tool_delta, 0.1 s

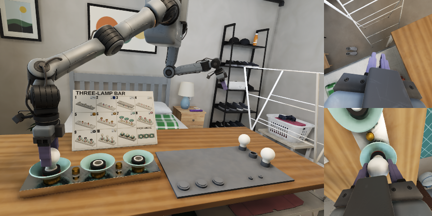R -348 342 547, -1 100 0, 20 0 -98, 55. L 507 176 1414, 49 87 1, -28 17 -94, 14. Base. Camera 446, 2 26 97, 100 -8 0

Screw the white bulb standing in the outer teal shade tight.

R500501500500500550496 L500500500 B500500500
